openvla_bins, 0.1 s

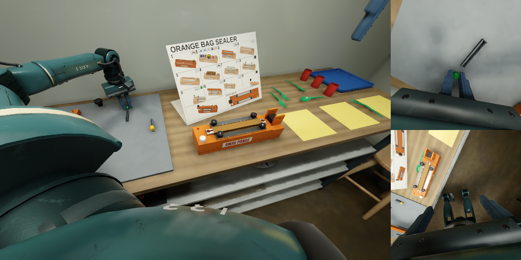R 270 -109 171, 0 70 72, 82 41 -39, 110. L -310 -108 672, 0 70 72, -78 45 -44, 15. Base. Head 34 46. Camera 431, 0 -70 -72

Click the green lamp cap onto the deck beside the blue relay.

128 128 128 128 128 128 255 128 118 118 128 128 128 0 128 128 128 128 128
